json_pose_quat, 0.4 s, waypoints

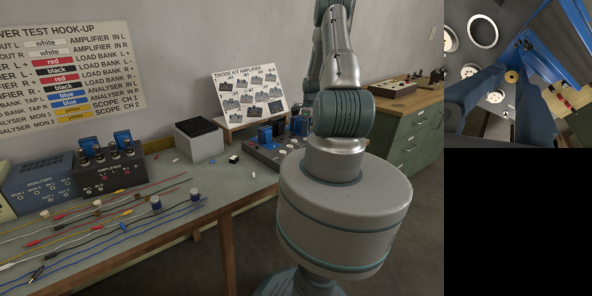R 306 -489 56, 1 -7 -100, 17 -98 7, 23. Base. Camera -122 610 589, 61 -62 -49, -74 -67 -7
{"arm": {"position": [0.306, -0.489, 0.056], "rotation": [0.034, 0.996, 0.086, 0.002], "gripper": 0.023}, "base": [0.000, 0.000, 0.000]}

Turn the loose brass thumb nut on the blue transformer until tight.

{"arm": {"position": [0.299, -0.487, 0.057], "rotation": [0.037, 0.968, -0.247, -0.006], "gripper": 0.033}}
